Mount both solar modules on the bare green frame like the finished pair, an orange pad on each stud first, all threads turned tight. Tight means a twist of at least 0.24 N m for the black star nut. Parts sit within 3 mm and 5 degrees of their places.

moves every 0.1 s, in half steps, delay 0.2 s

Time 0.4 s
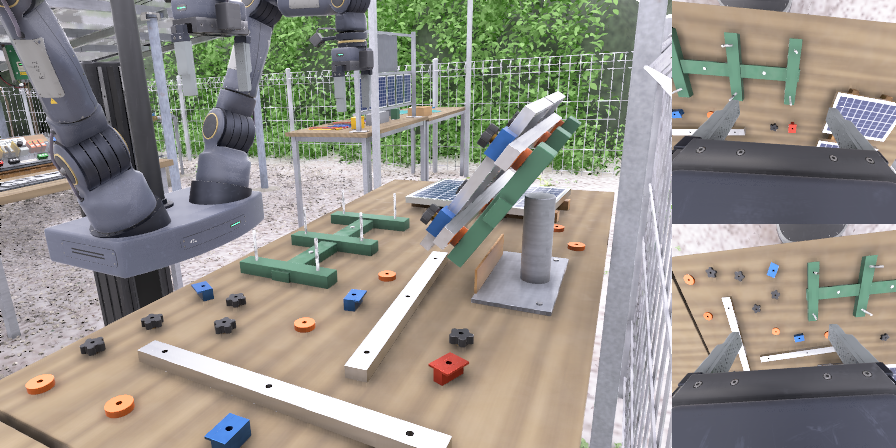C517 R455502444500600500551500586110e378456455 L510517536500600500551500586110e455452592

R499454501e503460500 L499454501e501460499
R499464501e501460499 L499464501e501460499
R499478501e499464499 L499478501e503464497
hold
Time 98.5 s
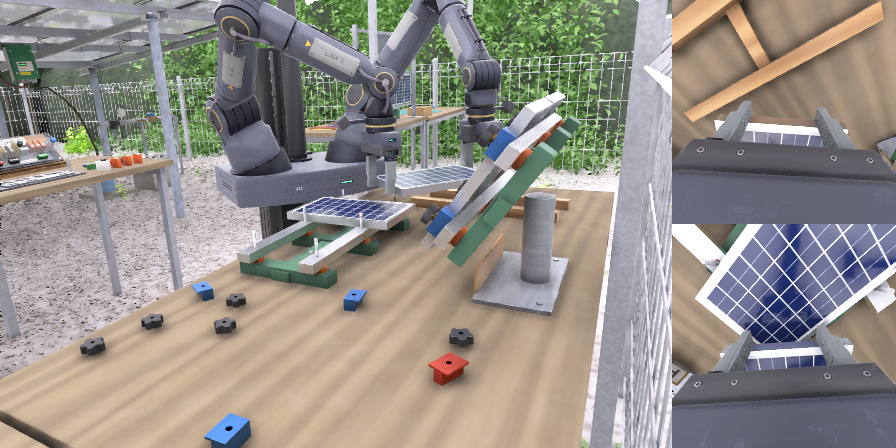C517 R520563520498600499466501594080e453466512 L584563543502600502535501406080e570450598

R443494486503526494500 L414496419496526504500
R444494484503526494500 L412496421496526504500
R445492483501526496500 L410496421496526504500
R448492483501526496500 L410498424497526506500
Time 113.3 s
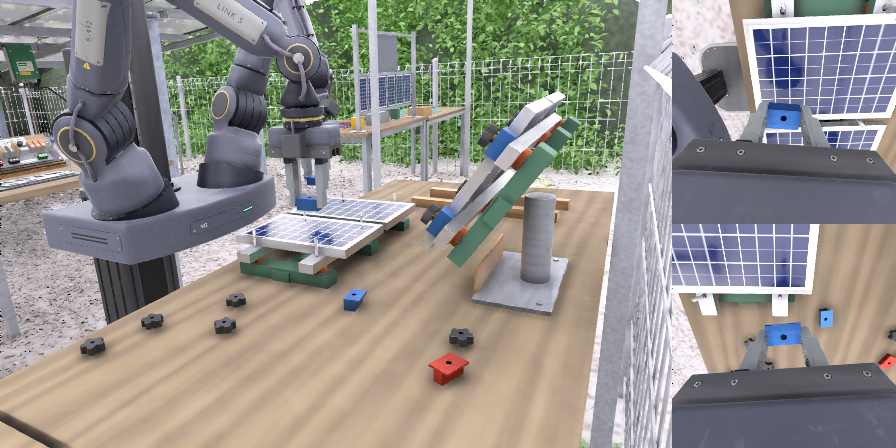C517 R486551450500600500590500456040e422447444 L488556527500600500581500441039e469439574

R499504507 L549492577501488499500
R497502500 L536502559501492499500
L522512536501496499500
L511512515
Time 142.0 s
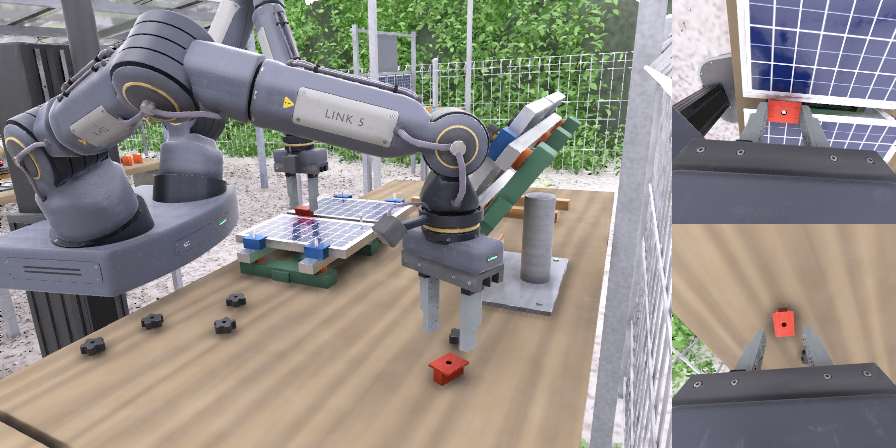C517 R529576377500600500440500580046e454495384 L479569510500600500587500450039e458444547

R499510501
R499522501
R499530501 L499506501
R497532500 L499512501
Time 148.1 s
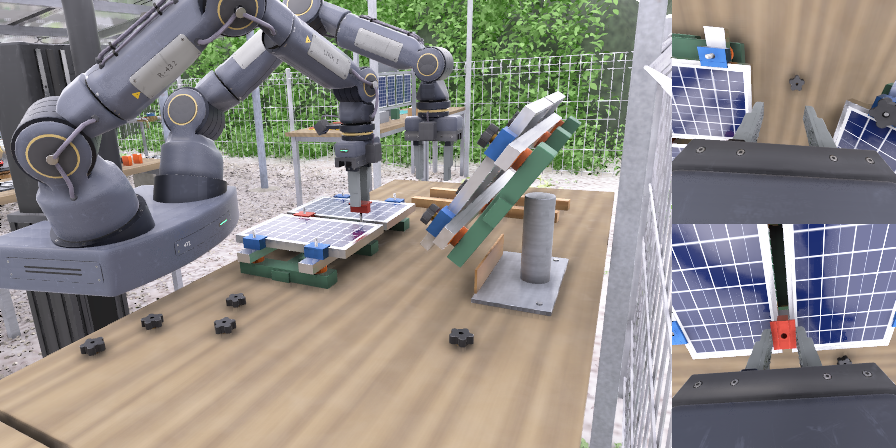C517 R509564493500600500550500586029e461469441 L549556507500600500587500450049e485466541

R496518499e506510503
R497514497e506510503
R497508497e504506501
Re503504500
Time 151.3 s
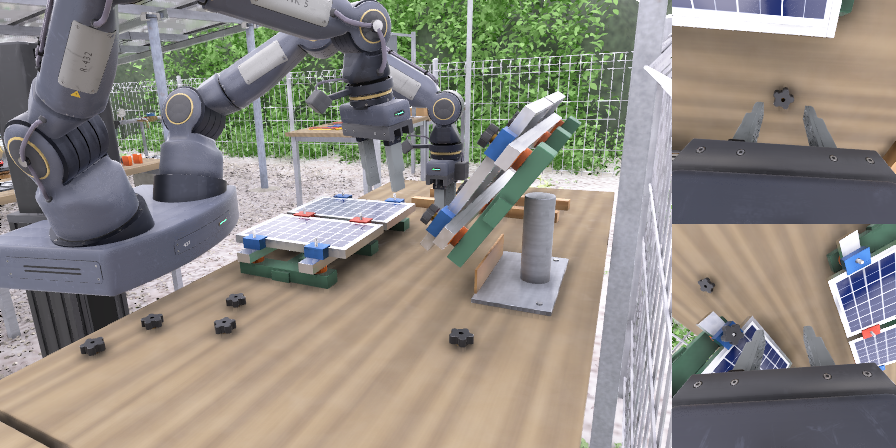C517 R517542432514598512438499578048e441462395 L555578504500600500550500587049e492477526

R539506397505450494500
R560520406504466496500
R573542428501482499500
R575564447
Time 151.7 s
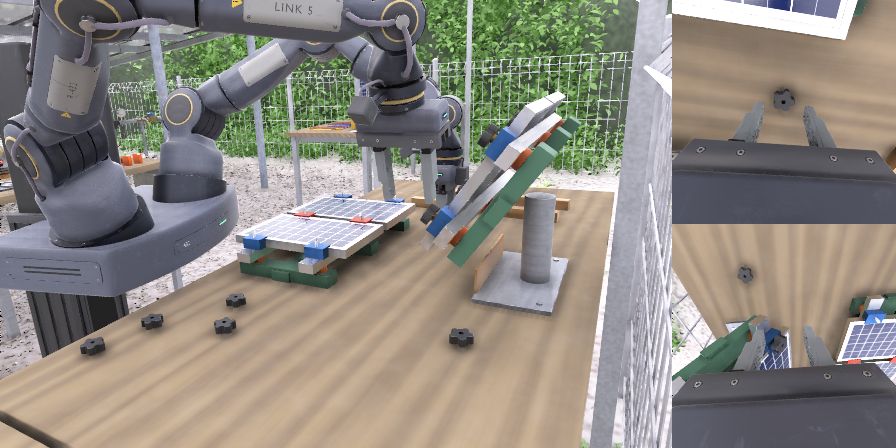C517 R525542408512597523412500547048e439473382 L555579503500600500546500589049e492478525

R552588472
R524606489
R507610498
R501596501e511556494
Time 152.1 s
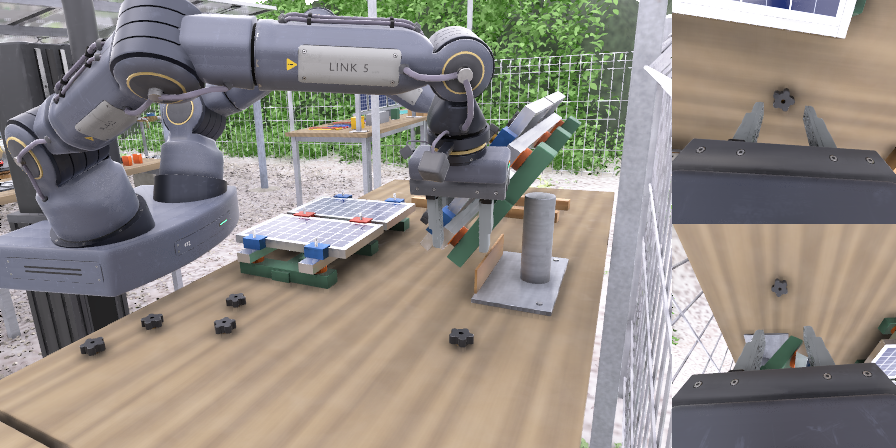C517 R538558397510597524409499542048e453490385 L556580504500600500547500588049e492478525

R499574501
R497552503
R497524503
R499508501
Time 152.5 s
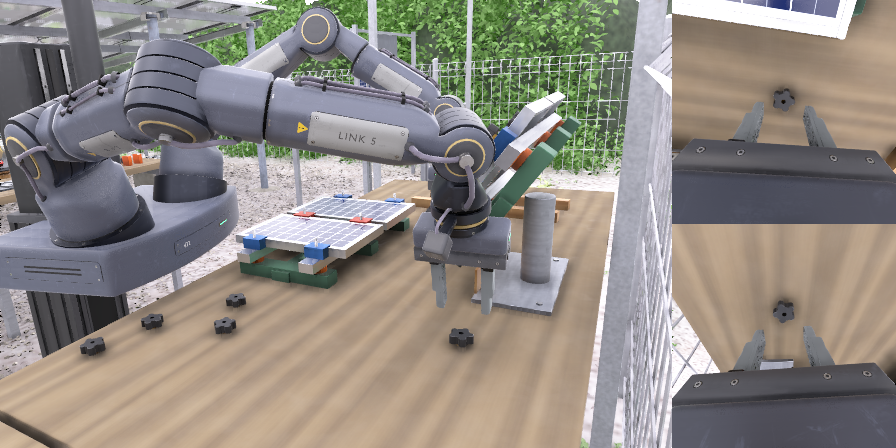C517 R539576397510597524409500542048e456501383 L555579503500600500547500588049e492478525

hold
hold
hold
hold
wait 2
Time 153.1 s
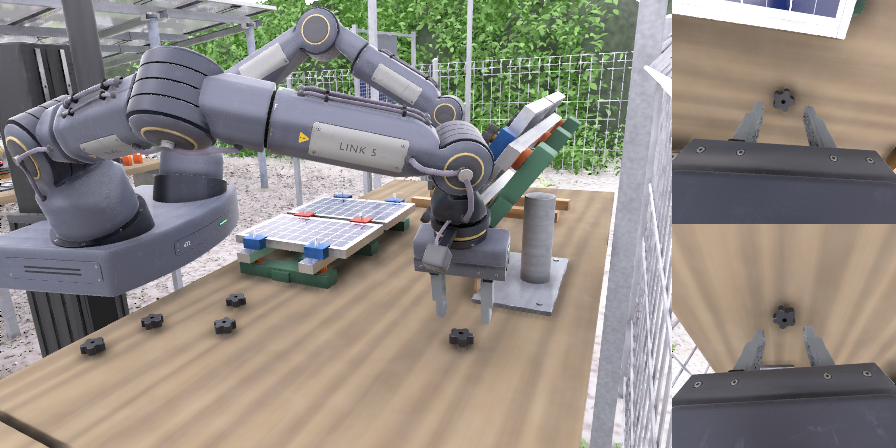C517 R539580397511597523409500542048e456503383 L555580504500600500547500588049e492478525

hold
R497498503 L499500501
hold
L497498503
hold
L499498501
R499500501 L499500501
R497510503 L497510500500498500500
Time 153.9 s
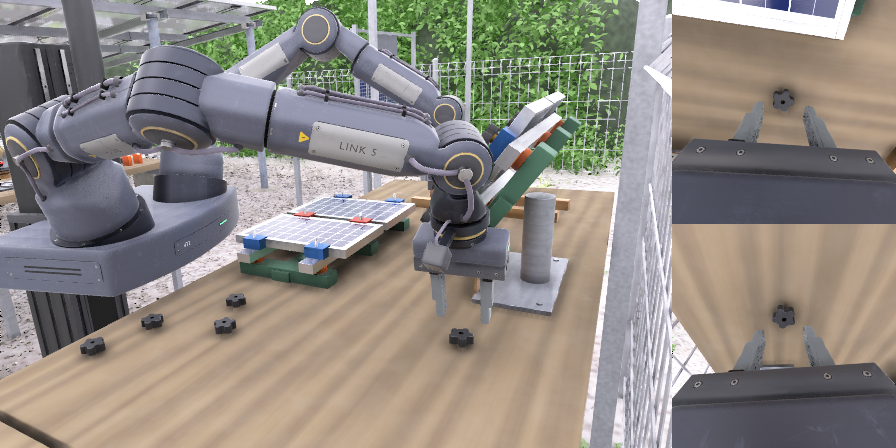C517 R539580398511597523409500542048e456503383 L555580504500600500547500588049e492478525

R497520503501498499500 L497522500
R499528501 L497530500500498497500
R499530501500498500500 L499532501
R497524500 L497524503
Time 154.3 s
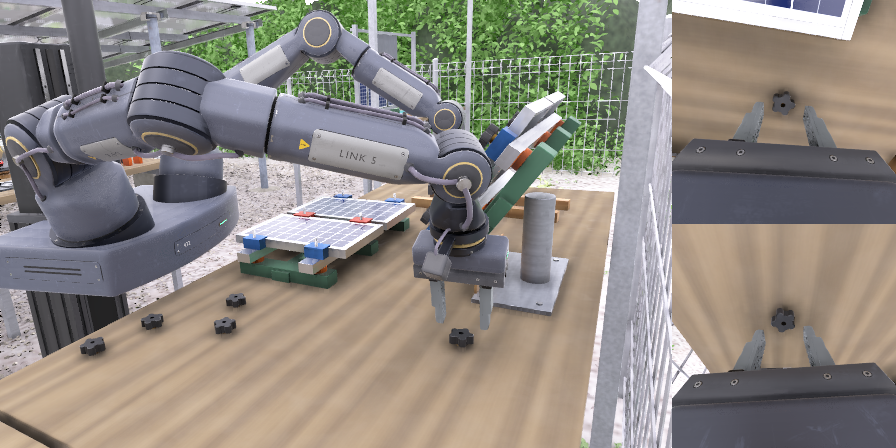C517 R539583398511596524409500542048e456504383 L555583504500600500546500589049e493480525

R499516501500500500460 L496518502500500500460
R497508500500500500460 L497510500500500500460
R497502500500500500460 L499502499500500500460
R497498500500500500460 L500498500500500500460
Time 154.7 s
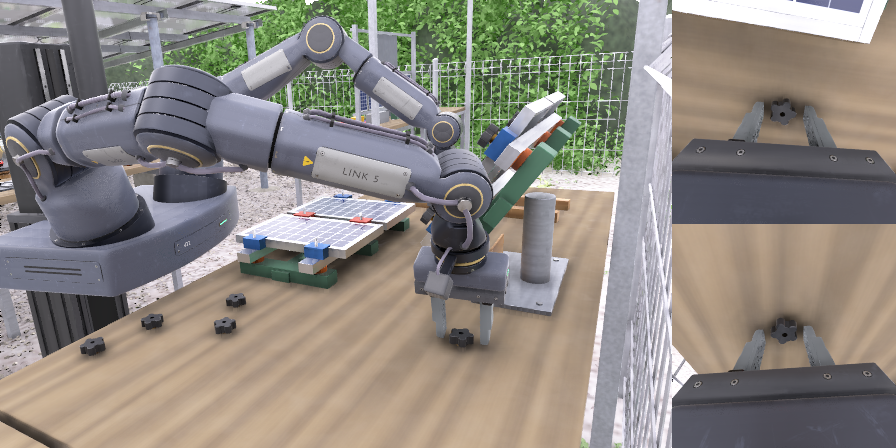C517 R539588398510596524409500541047e457508384 L555588504501600500545499589049e494482524

L499498501500500500469
hold
R497496503 L497494500
R490482502 L497478500500498500500
R479466500 L493458505500496500500
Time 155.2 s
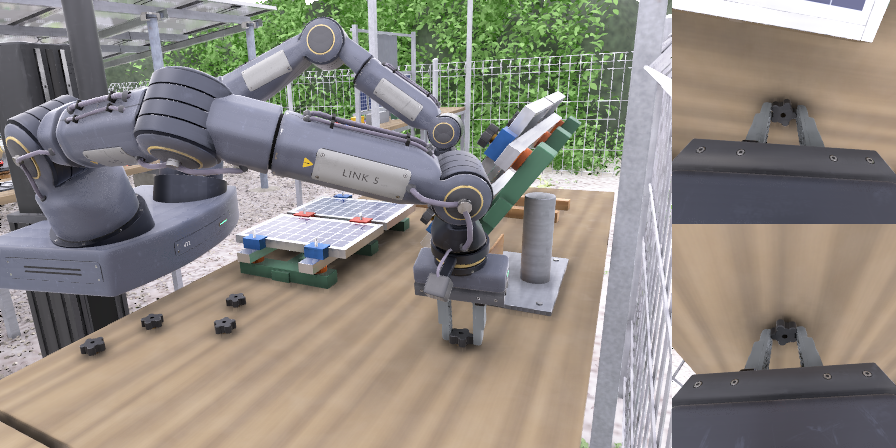C517 R539588398510596524409499541031e457508384 L555589504501600500545499589030e495483524

R446456500 L482432514500484500500
R417454509500502500500 L467414524500470500500
R408458536500504500500e433430464 L448416539500450500500
R416462567500504500500 L433432556499432501500e443422516
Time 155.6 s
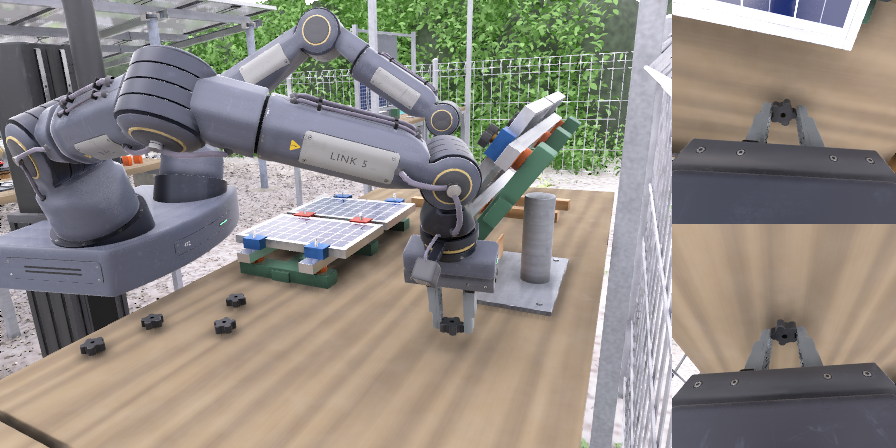C517 R535584398511597524409500541031e452501380 L554582504500600501542499591030e491476525

R428466589501504501500 L427452563499424501500
R438468598501504501500 L423464565500420500500
R453470606500504500500 L423472565500420500500
R466472612500504500500 L423474565499420501500
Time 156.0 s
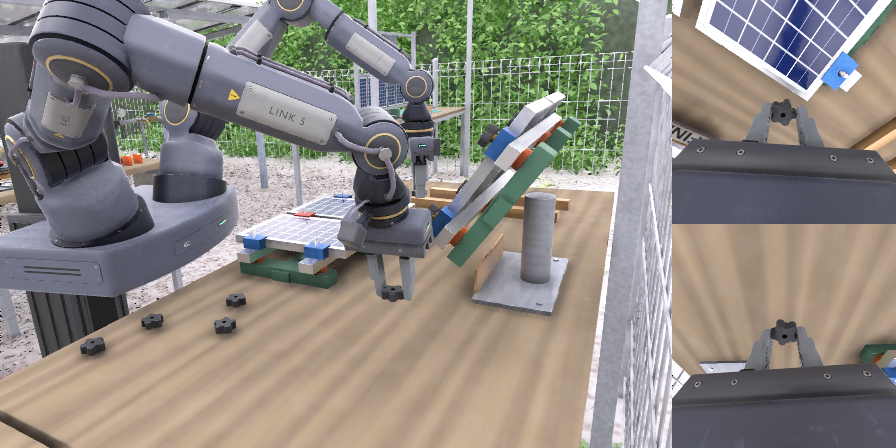C517 R515574410512596523410500544031e440485375 L541565516501600500494500600030e479459529

R483474614 L423474565499420501500
R495474616501502501500e538480550 L421474566500418500500
R502472615e541488553 L423474565500420500500
R505474617500502500500e543488560 L422474562500420500500
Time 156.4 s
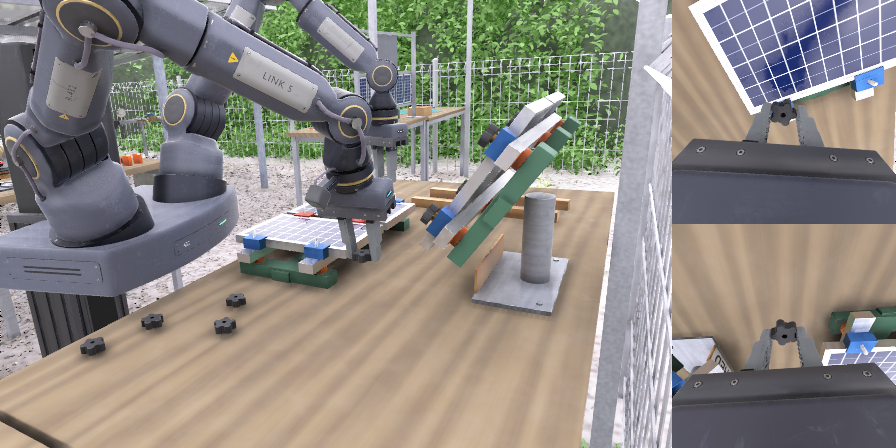C517 R508569431512597523411500547031e442474384 L526560528501600500444500583030e465447534

R506474616e545490567 L428476556500428503500
R507474617e542492570 L438480551500436503500
R506474616501502499500e539496573 L455494538500454500500
R504476612e536498573 L471506523500470500500
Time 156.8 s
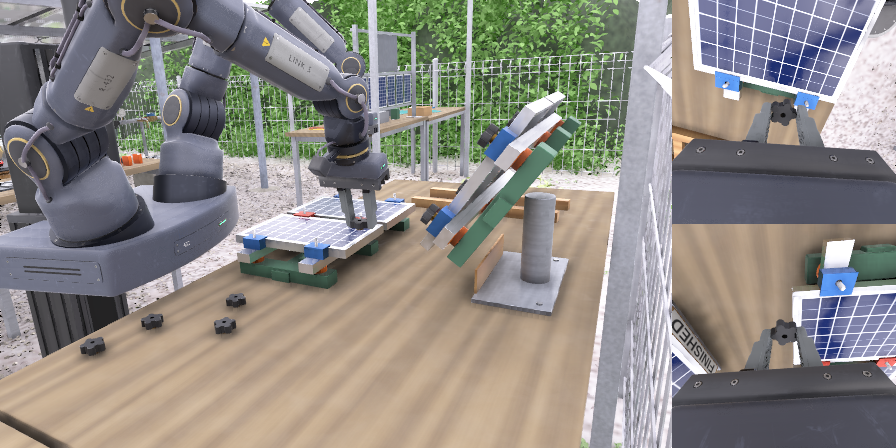C517 R508563459512597523412500548031e451471397 L507554543501600500405501530030e451440539

R505476605500502500500e532500572 L485508511
R505482590 L494506503501496501500
R502496564
R501508538
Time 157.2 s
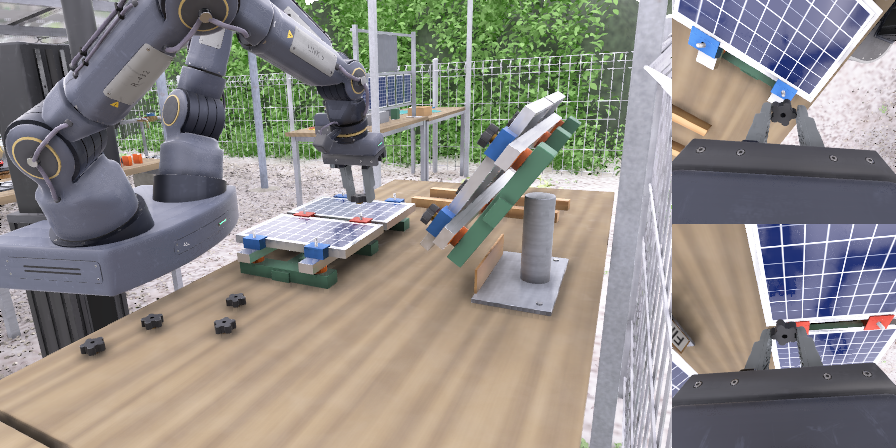C517 R510558484512597523413500549031e458470413 L500554548500600500400500505030e446438542

R498508517
R497504506501500499500
hold
hold
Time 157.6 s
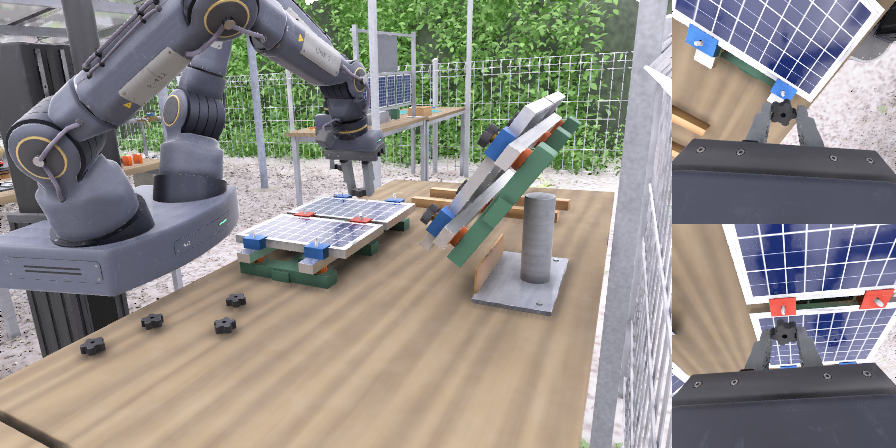C517 R510558494512597523413500549031e461472421 L500555549500600500400500505030e447438541

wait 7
R497498497 L497498497
hold
hold
hold
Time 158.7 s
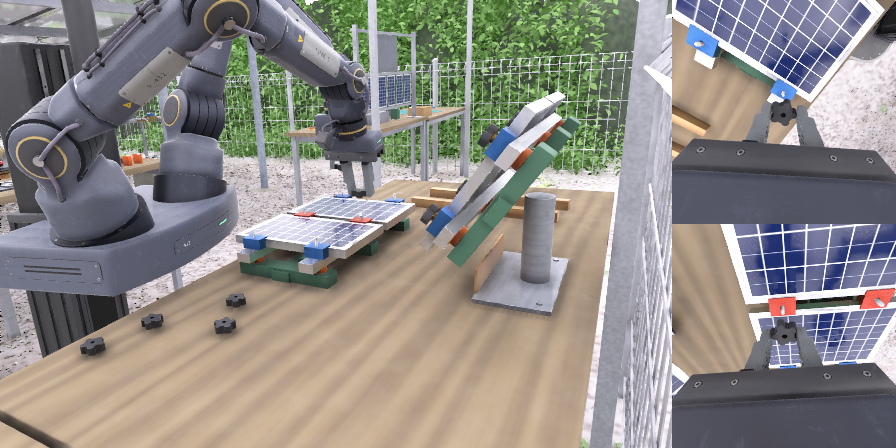C517 R510559494513596523413500549031e461472421 L500554549500600500400500505030e447438541

R499518499 L497516500
R500534500 L499532501
R500534500 L500538500
R499524499 L499538499
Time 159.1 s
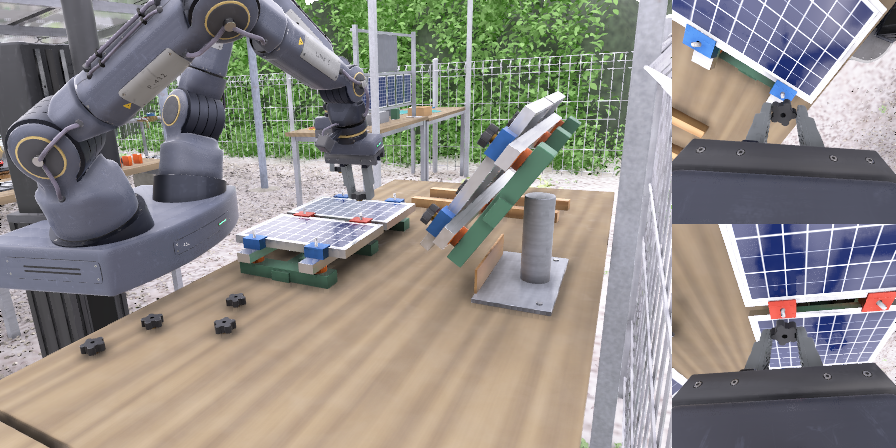C517 R510561494513597523413500549031e462472421 L500557549500600500400500505030e448439541

R496518499 L496530499
R499516499 L496522499
R499516499 L499518499
R499514499 L499518499
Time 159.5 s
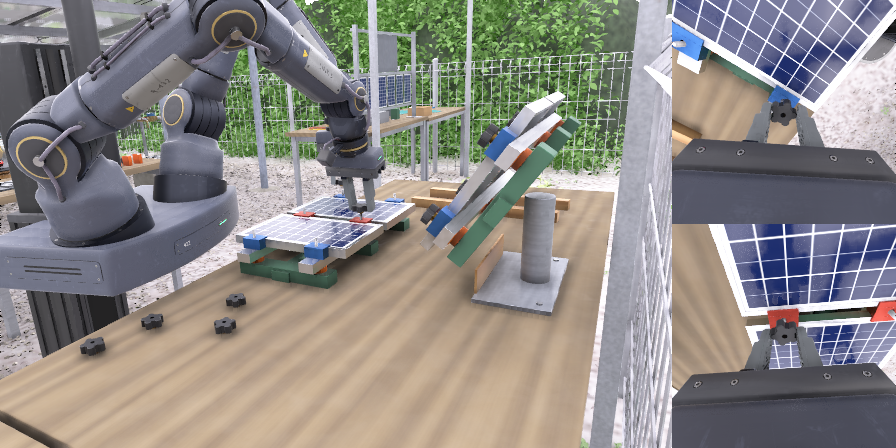C517 R510567494513596523413500549031e464475422 L500565549500600500400500505030e455442539

R497508500 L499516499
L499512499
L497506500
hold
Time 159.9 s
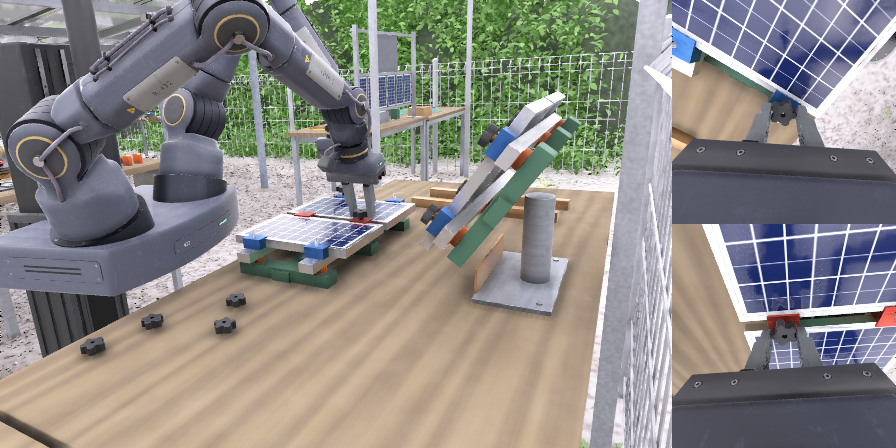C517 R510570494513596523413500549031e465476423 L500569549500600500400500505030e459444538

hold
R497500497500500500512
hold
hold
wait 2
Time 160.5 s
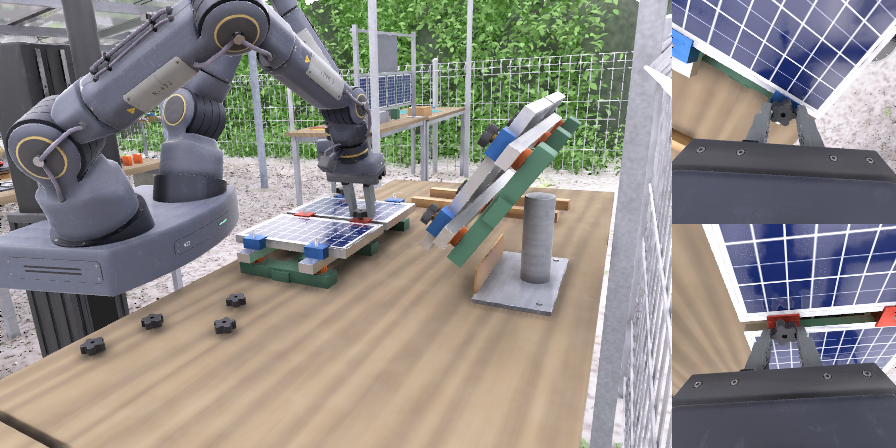C517 R510570494513596523413500549031e465476423 L500570549500600500400500505030e460444538

hold
R497490500500496500500
R497476500497488500500
R496470499496470502504
R493474499493448502500
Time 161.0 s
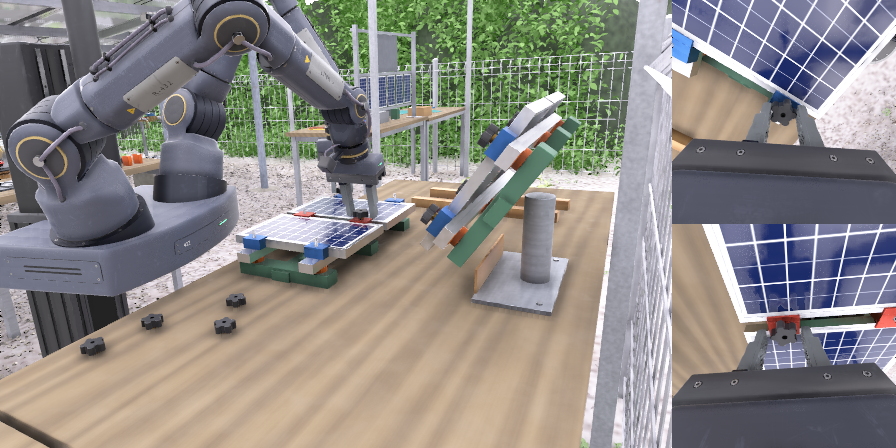C517 R510569494512597523412500548043e464476423 L500570549500600500400500505030e460444538

R494482497490432502500e515532495
R494484497490424502500e518536500
R493488496489422501500e515528508
R493488496489422498500
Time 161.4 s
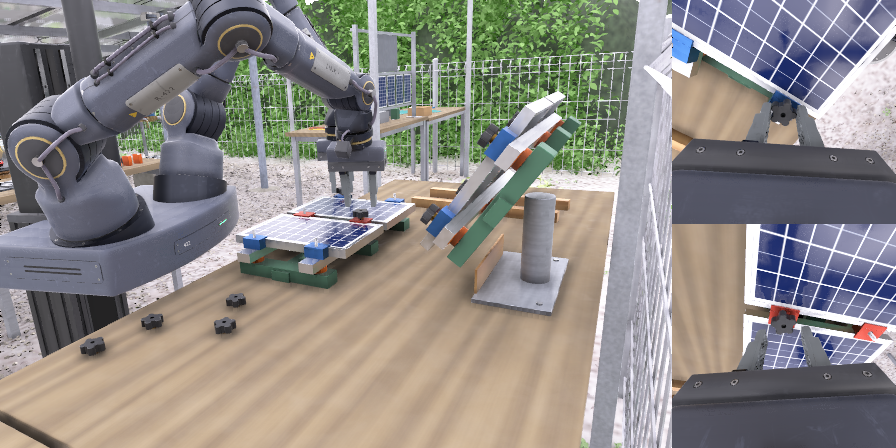C517 R510564494505598521402500521043e466479421 L500570549500600500400500505030e460444538

R496488496490420496500
R497490494491422495500
R497488494491422492500
R497488497492420490500
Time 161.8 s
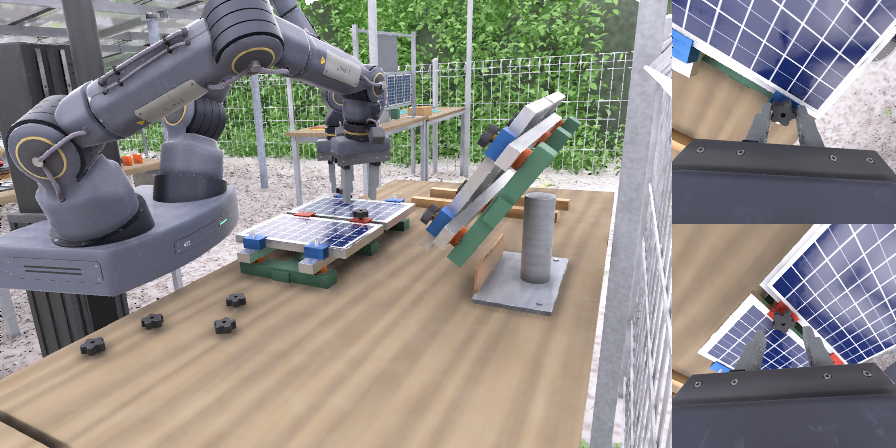C517 R509562494495599513407500463047e469484424 L500570549500600500400500505030e460444538

R497490497494426492500e505508507
R498492496494434492500e504510501
R500498497495446493500
R500508497498462496500
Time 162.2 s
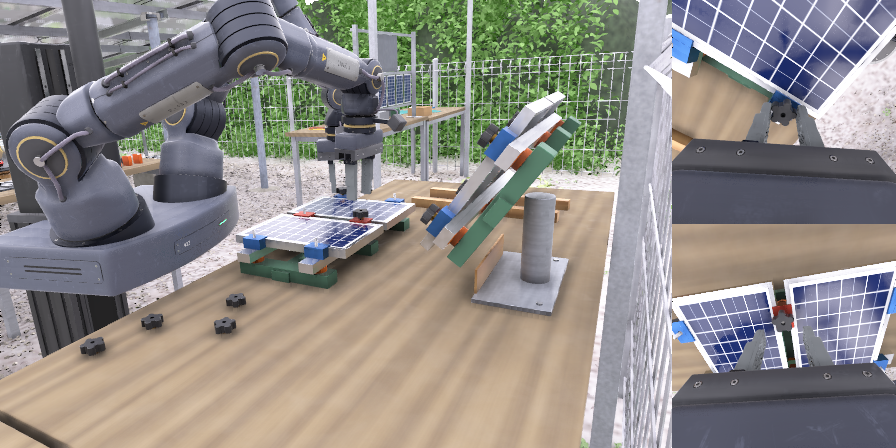C517 R509559493496600503444500417047e469485427 L500570549500600500400500505030e460444538

R499510499500476497500
R497506497
R496502499501498499500
hold
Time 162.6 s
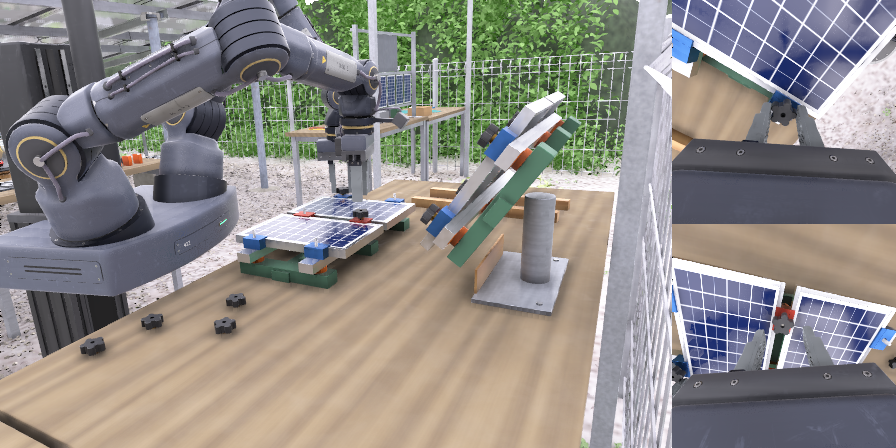C517 R509560492499600500479500402047e470486427 L500570549500600500400500505030e460444538

R499498499
hold
hold
hold
R497510500
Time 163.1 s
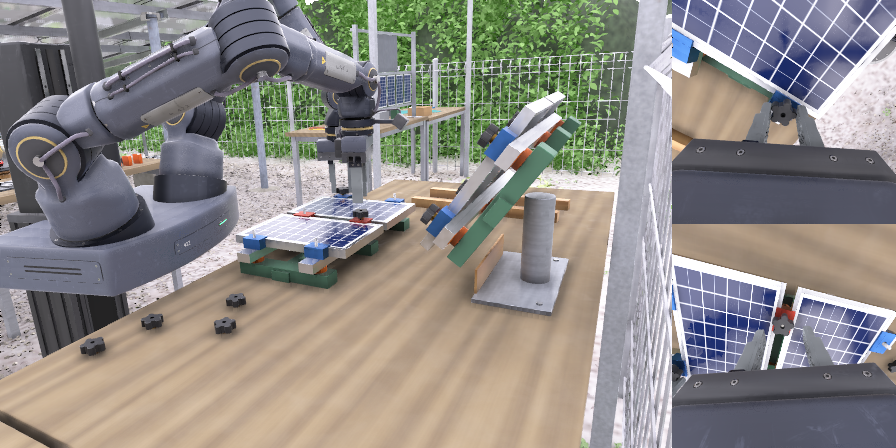C517 R509561492500600500480500402047e470486426 L500570549500600500400500505030e460444538

R497522500
R497530500
R497532500
R499526499
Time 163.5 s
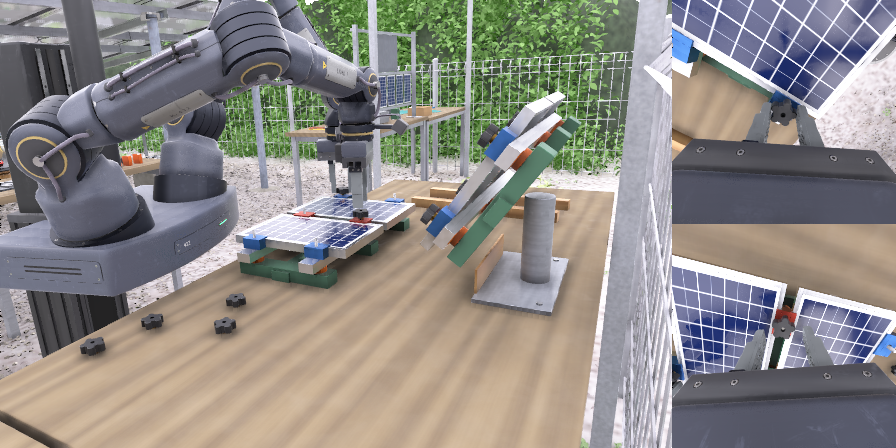C517 R509563493500600500480500402047e470487426 L500570549500600500400500505030e460444538

R499518499499500499460
R496508499499500499460
R496500499500500500460
R499498499
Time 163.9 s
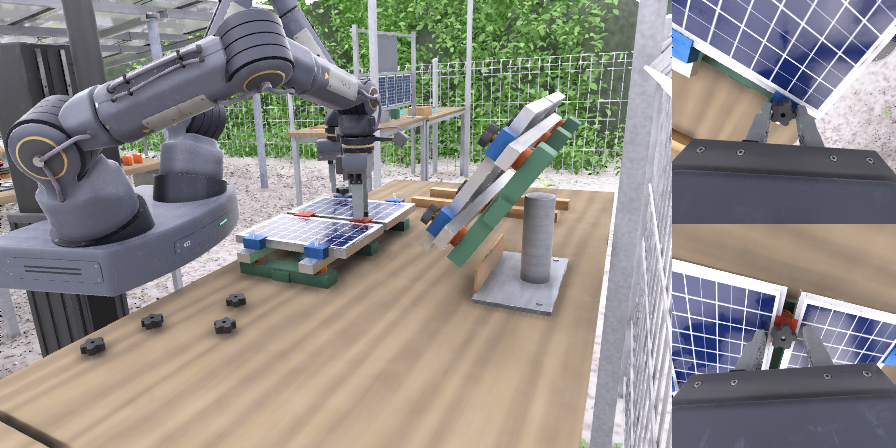C517 R509569493500600500480500402047e471490427 L500570549500600500400500505030e460444538

hold
R499498499500500500463
hold
hold
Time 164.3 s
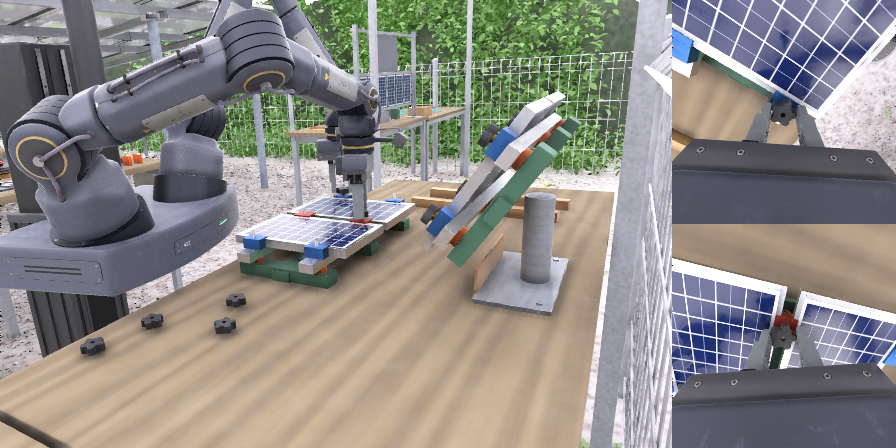C517 R509570493500600500480500402031e471490427 L500570549500600500400500505030e460444538

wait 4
R497498500501546499500 L497498500500546497500
R497498500501592499500e497488506 L497498500501594499500
R497498500500606500500 L497498500500610500500
R497498500500608500500 L497498500500610500500
R497498500500608500500 L499498499501610499500
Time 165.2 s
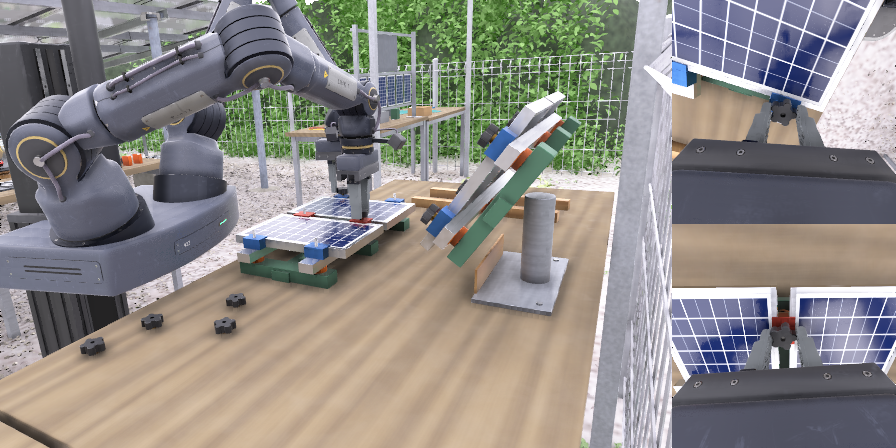C517 R509570493500600500448500415031e471489428 L500570549500600500408500539030e459444542

R497498500500610500500e495486512 L499498499501612499500
R497498500500608500500 L499498499500610500500
R497498500500608500500 L499498499500610500500
R497498500500610500500 L499498499501612499500
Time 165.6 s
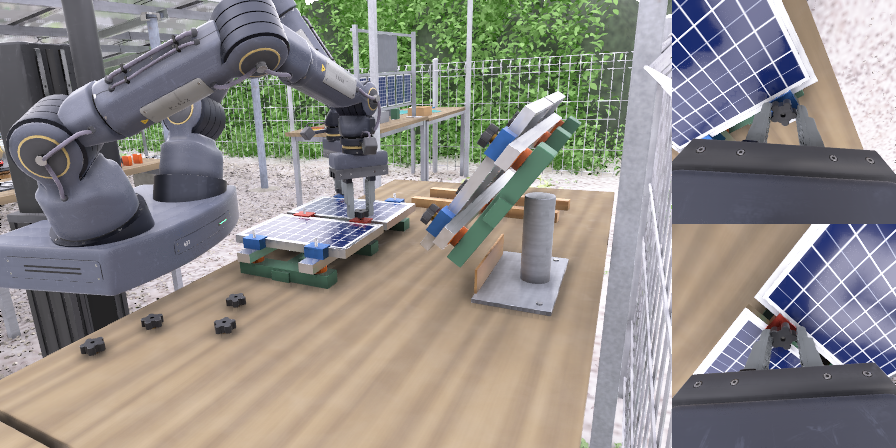C517 R509570493500600500402500480031e470484431 L501570549501600500468500595030e458444550

R497498500500610500500 L499498499503610500500
R497498500500610500500e492484517 L499498499501612499500
R497498500500608500500 L499498499501612499500
R497498500500608500500 L499498499501612499500
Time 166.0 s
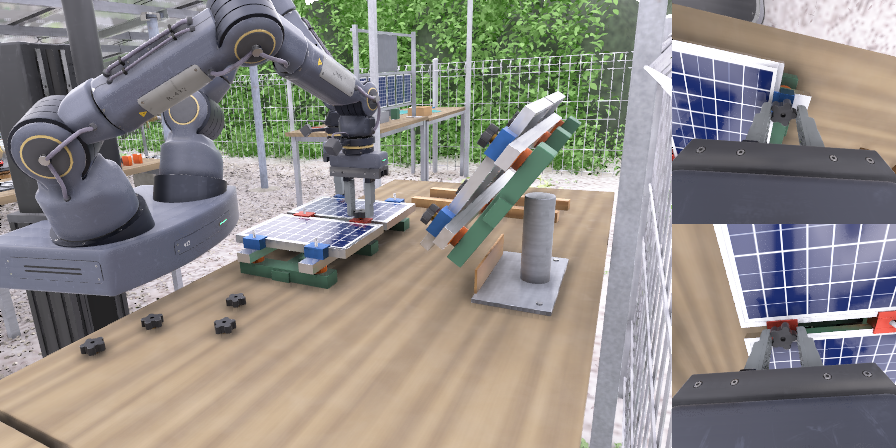C517 R509570493500600500413500550031e467479434 L501570549500600500540500592030e457446556

R497498500500608500500e491484522 L499498499501610499500
R497498500500610500500 L499498499503610497500
R499498499500608500500 L499498499503610497500
R499498499500610500500e490486523 L499498499501614499500
